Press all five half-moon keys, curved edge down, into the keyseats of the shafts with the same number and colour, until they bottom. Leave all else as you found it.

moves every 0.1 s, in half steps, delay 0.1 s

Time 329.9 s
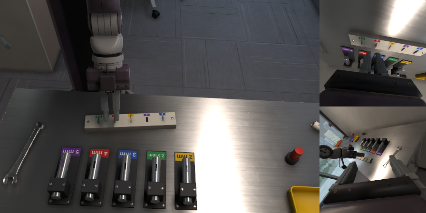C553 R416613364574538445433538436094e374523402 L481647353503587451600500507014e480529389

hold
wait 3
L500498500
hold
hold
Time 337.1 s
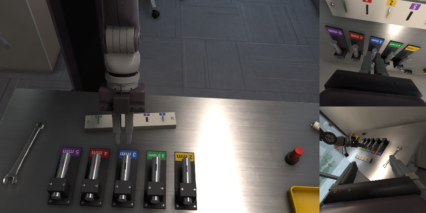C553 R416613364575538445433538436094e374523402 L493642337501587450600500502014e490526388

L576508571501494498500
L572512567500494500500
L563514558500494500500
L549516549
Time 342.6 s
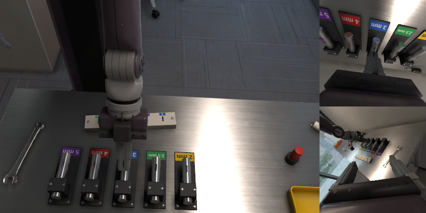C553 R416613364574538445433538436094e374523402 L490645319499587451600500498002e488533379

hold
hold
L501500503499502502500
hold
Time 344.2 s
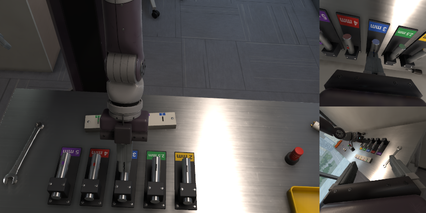C553 R416613364574538445433538436094e374523402 L490646319499587450600500497002e488534378

hold
hold
hold
L501496503
L501488503
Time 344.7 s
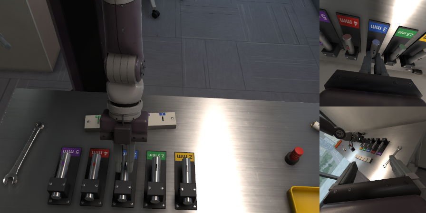C553 R416613364574538445433538436094e374523402 L490646319499587451600500497014e488534378

L498480504
L490480515500498500500
L481484531
L472488548500496500500
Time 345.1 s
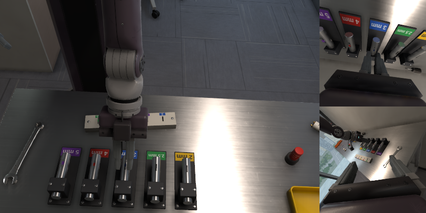C553 R416613364574538445433538436094e374523402 L489643321499587451600500498014e487530381

L464492560500494500500
L456498572500494500500
L453502577500494500500
L452506579500494500500
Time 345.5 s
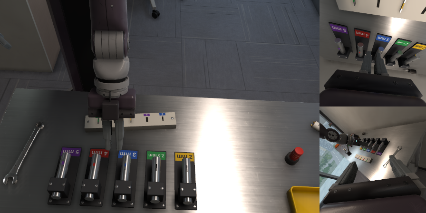C553 R416613364574538445433538436094e374523402 L481642334501587450600500502014e480527388

L454510575499494502500
L459514565499494502500
L467518553
L477518538500498500500
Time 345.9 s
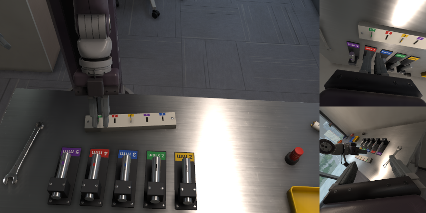C553 R416613364574538445433538436094e374523402 L473645348503586450600500507014e473527391

L488518525
L495510511
hold
hold
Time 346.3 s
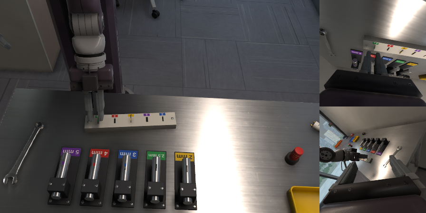C553 R416613364574538445433538436094e374523402 L470648352504586450600500507014e471529391

hold
L501508503
Re501500498 L503518504500498500500e502520501
L503520504
L502514501
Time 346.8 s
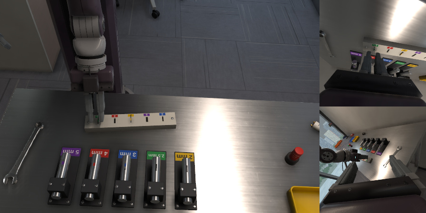C553 R415613364574538445433538436094e374523402 L471650353504587450600500508014e471532391

hold
L501504503
hold
hold
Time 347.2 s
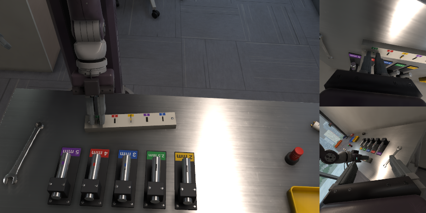C553 R416613364574538445433538436094e374523402 L471652353504587450600500508014e471534391

L500498500
L500498500500500500486
hold
hold
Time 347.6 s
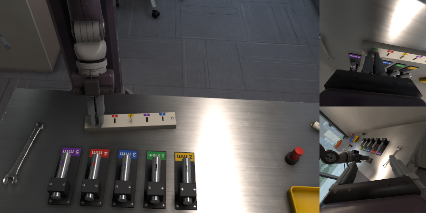C553 R416613364574538445433538436094e374523402 L471652352504587450600500508002e471533391

hold
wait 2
L499490502
L500480500
L508472493
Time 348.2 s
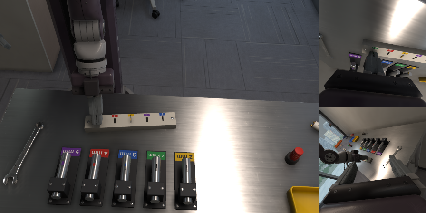C553 R416613364574538445433538436094e374523402 L471650352504587450600500508001e471532391

L521466484500502500500
L537466469500504500500
L552466454500504500500
L566472443500506500500
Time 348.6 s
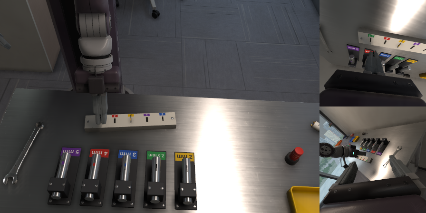C553 R415613364575538445433538436094e374523402 L477644346502587450600500505001e478526391

L575478434500506500500
L580486432500506500500
L580490432498504499500
L577496435499504497500
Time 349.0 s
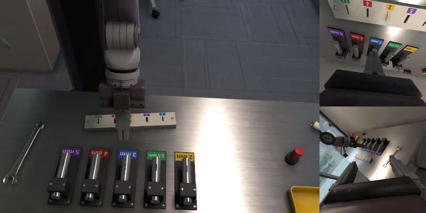C553 R416613364574538445433538436094e374523402 L493641332500587450600501501001e490527387

L569500441499504497500
L560504451498504499500
L545506462
L530506475500502500500
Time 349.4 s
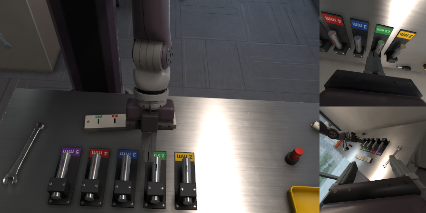C553 R416613364574538445433538436094e374523402 L505642321499587450600500498001e498529379

L517506484
L508504493
hold
hold
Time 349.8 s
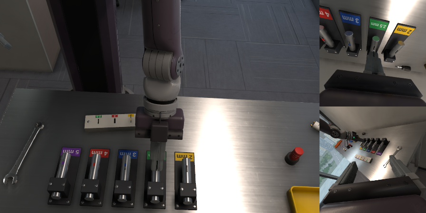C553 R416613364574538445433538436094e374523402 L508643319499587450600500497001e500531377

hold
L497506501
L497514501
L496514503
L499508502
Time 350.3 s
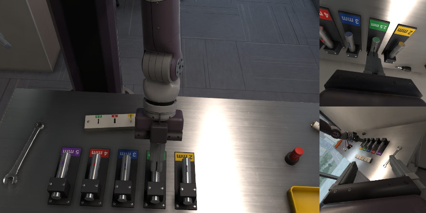C553 R416613364574538445433538436094e374523402 L508645319499587450600500497001e500533377

hold
hold
hold
L501500503
hold
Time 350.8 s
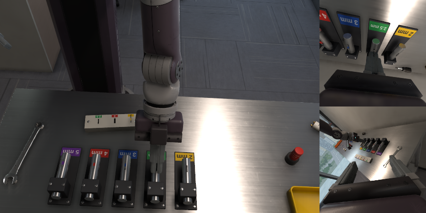C553 R416613364574538445433538436094e374523402 L508646319499587450600500497001e500533377

L503502504
L501504503
L499506502
L499508502
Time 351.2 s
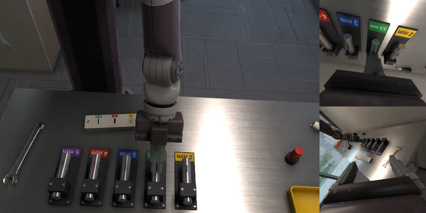C553 R416613364574538445433538436094e374523402 L508646319499587450600500497001e501534377

L499510502500500500500
L499506502
L499502502
L499500502
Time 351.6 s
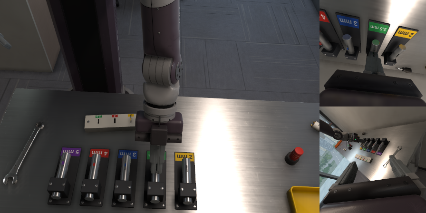C553 R416613364574538445433538436094e374523402 L508647319499587450600500497001e501534377

hold
hold
L499500502500500500512
hold
hold
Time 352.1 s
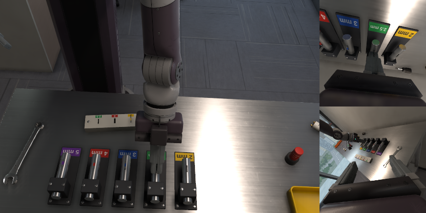C553 R416613364574538445433538436094e374523402 L508647319499587450600500497013e500534377

hold
L499492502
L499482502
L496478509
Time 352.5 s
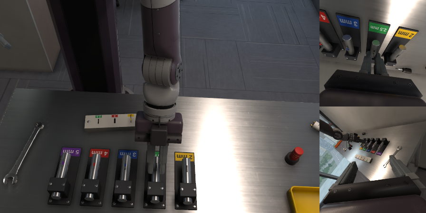C553 R416613364574538445433538436094e374523402 L508646319499587450600500497013e500533377

L490480524500498500500
L481484542498496499500
L472490557498496499500
L466494570500494500500
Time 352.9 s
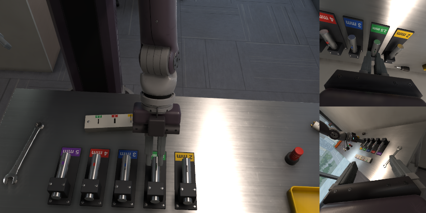C553 R416613364574538445433538436094e374523402 L505642324500586449600500499013e497529383

L463498580500494500500
L461504583499494502500
L461510583499494502500
L465514576500494500500
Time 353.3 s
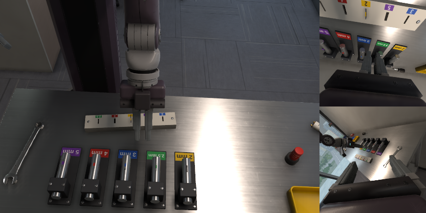C553 R416613364575538445433538436094e374523402 L498643341502586449600500504013e492527391

L471516564500494500500
L479518548
L487520531500498500500
L493516519500498500500
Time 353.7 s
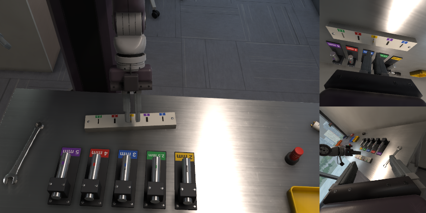C553 R416613364574538445433538436094e374523402 L492646353504586449600500507013e489529393

hold
hold
hold
L499508502
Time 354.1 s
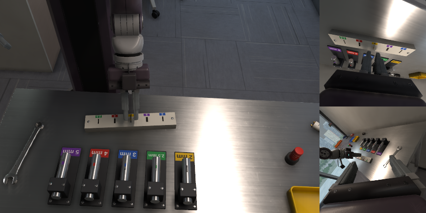C553 R416613364574538445433538436094e374523402 L492648354504586449600500508013e488530393

L496516503
L496518503
L499512502
L501508503
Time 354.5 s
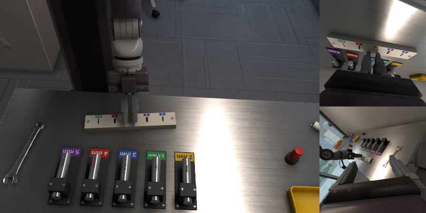C553 R416613364574538445433538436094e374523402 L491651354504586449600500508013e488533391

Le502504487
L499500502
hold
hold
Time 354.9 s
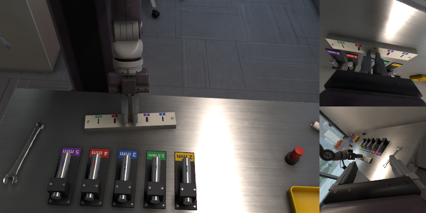C553 R416613364574538445433538436094e374523402 L491652354504586449600500508013e488533390

L501498503500500500486
hold
hold
hold
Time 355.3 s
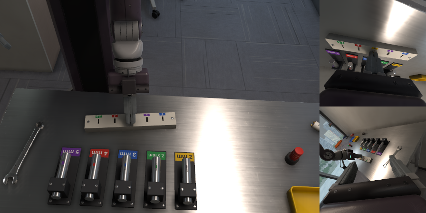C553 R416613364574538445433538436094e374523402 L491652354504586449600500508001e488533390

hold
hold
L499490502
L500482500
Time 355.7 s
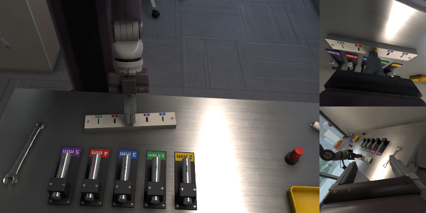C553 R416613364574538445433538436094e374523402 L491651354504586449600500508001e488533390

L508472493500502500500
L518466482
L535464466500504500500
L548468452500504500500
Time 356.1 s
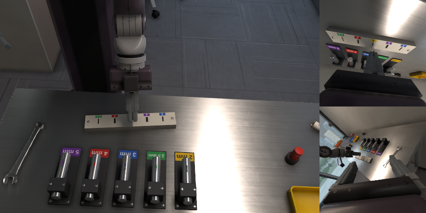C553 R416613364574538445433538436094e374523402 L495645350503586449600500506001e491527391

L561474439500504500500
L568478431500506500500
L571484428500506500500
L571490428500506500500
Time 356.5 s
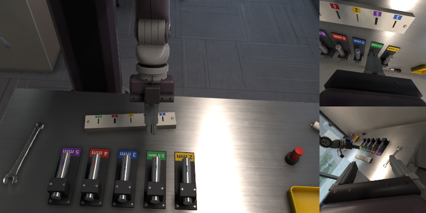C553 R416613364574538445433538436094e374523402 L508641336501586449600500502001e500526388

L569496432
L562498437498504499500
L552502448498504499500
L540506460
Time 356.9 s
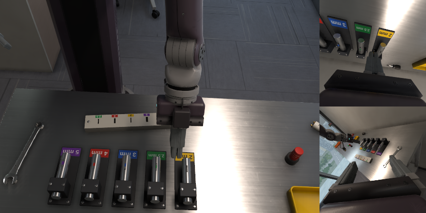C553 R416613364574538445433538436094e374523402 L522642322499586449600500498001e510529380

L527506473498502499500
L515506483
L506502492
L501498498500500500500
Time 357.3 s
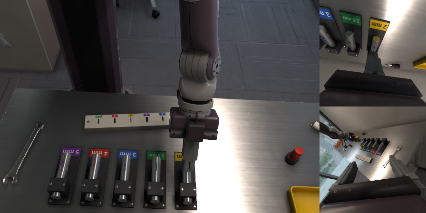C553 R416613364574538445433538436094e374523402 L525643318499586449600500498001e513532377

L499498502
hold
hold
L497506501
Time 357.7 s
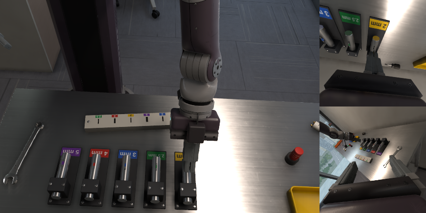C553 R416613364574538445433538436094e374523402 L525643318498586449600500498001e513532377

L496512503
L496512503
L499506502
L499504502
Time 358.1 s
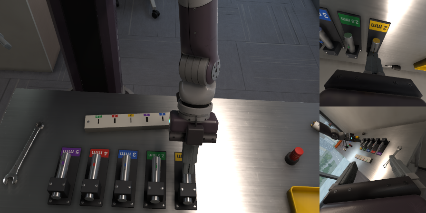C553 R416613364574538445433538436094e374523402 L525645318499586449600500498001e513534376

hold
L499500502
hold
L501500503
L502502501
L501504503
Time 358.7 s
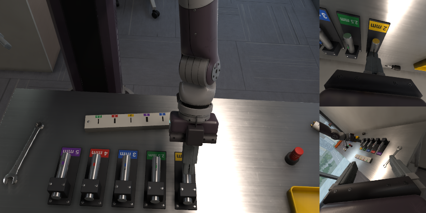C553 R416613364574538445433538436094e374523402 L525646318498586449600500497001e513534376

L499506502
L499510502
L499512502
L498506504
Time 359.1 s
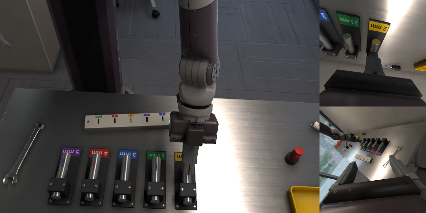C553 R416613364574538445433538436094e374523402 L525646318498586448600500498001e513535376

L498502504
hold
hold
hold
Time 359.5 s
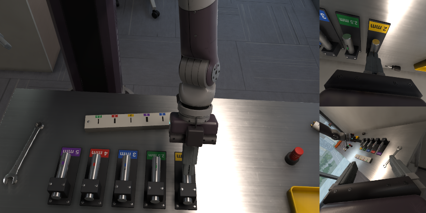C553 R416613364574538445433538436094e374523402 L525646318499586449600500498001e513535376

L498500504500500500513
hold
hold
hold
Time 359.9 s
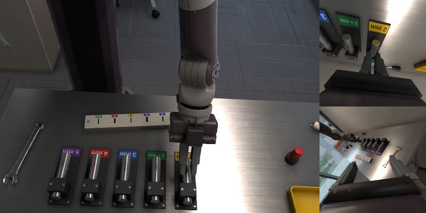C553 R416613364574538445433538436094e374523402 L525647318498586449600500498014e513535376

L499492502
L500484500
L502480501505498494500
L503482504517496484500
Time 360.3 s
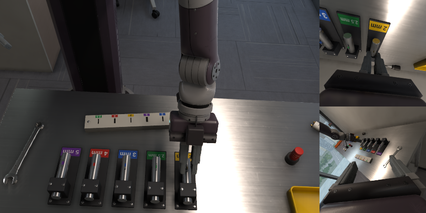C553 R416613364574538445433538436094e374523402 L525645318500586450600499498014e512533376

L502486505525494477486
L501490507526494475500
L501492507526494475500
L501494507527492473500
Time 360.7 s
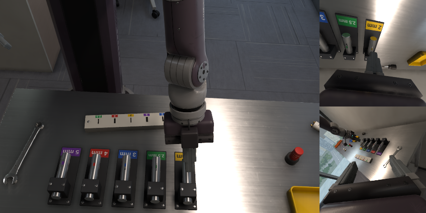C553 R416613364574538445433538436094e374523402 L526642319517592466598482500000e505530373

L499494506527492473500
L497494505527492473500
L496500507527494473500
L497502505527494473500
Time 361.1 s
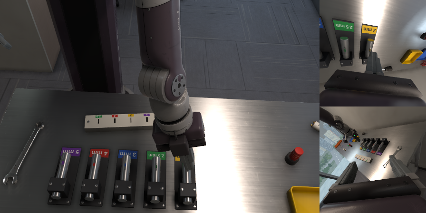C553 R416613364574538445433538436094e374523402 L526642320536592485593464500000e497532369

L497504505526494475500
L497504505521494479500
L500502504514496485500
hold
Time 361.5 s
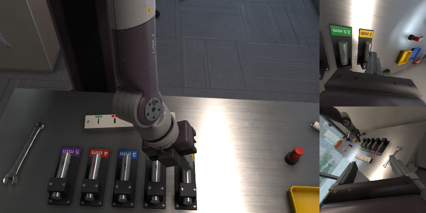C553 R416613364574538445433538436094e374523402 L526643321549587500587451497000e492539365

L501498503
hold
hold
L500506500
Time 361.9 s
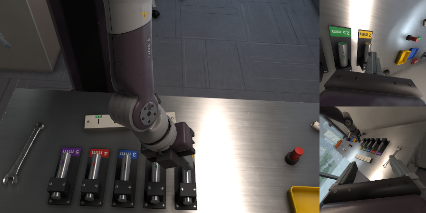C553 R416613364574538445433538436094e374523402 L526643321550587500587450497000e492540365

L500514500
L501516503
L501514503
L501516503
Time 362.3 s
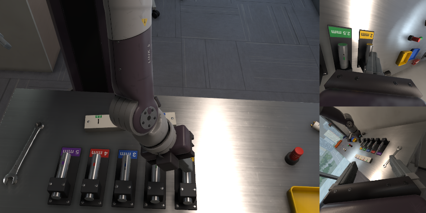C553 R416613364574538445433538436094e374523402 L526646321550587500587450497000e492542364

L501520503
L501526503
L503530504
L504528502
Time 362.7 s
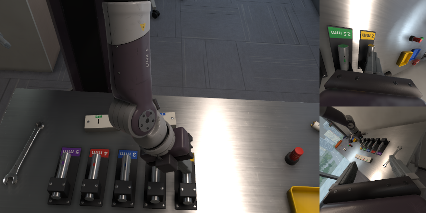C553 R415613365575538445433538436094e374523402 L526648321551586500586449497000e492545363

L504528502
hold
hold
L501512503
L496496503
